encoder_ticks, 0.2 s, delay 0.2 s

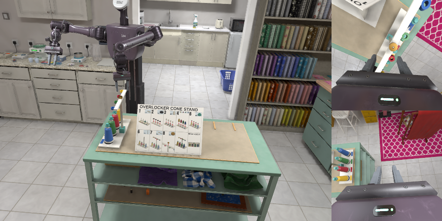R joints 112 65 -98 101 -67 -2 -68, 606 -299 1272, 56 14 -82, 26 -97 1, 30. L joints 114 33 -124 82 -73 22 -5, 566 235 1151, 0 0 -100, 63 -78 0, 60. Torso joints 902. Base. Camera 1942 1007 1808, -84 -28 -46, -33 94 4
3325,2791,930,3199,1285,2024,1272,30,3350,2429,641,2979,1214,2303,1986,60,902,0,0,2048

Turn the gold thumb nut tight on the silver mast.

3324,2789,929,3195,1286,2025,1271,30,3427,2561,657,3234,1184,2259,2095,60,902,0,0,2048
